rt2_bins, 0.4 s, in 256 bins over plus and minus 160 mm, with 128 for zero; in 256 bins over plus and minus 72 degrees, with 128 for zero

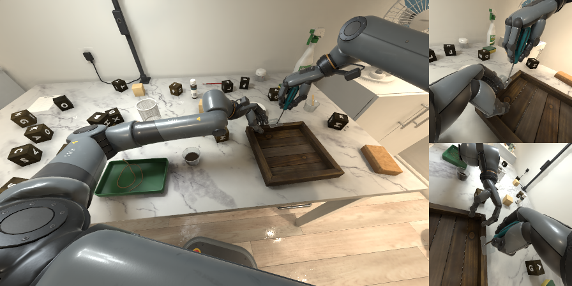R 619 -147 134, -1 -1 -100, 18 98 -1, 1, tips 24 36 122, 25 62 126, 6 46 119, -14 43 56. L 561 -74 65, -14 -71 -69, -98 22 -3, 34, tips 17 -22 124, 26 -72 125, 6 -72 124, -15 -72 121. Base. Head 13 50. Camera 123 17 441, 63 14 -76, 22 -98 0

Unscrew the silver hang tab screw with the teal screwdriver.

0 126 129 128 127 128 58 253 128 128 128 128 128 128 128 128 128 128 128 128 128 128 128 128 128 128 163 128 128 128 128 128 128 128 128 128 128 127 127 128 128 128 128 128
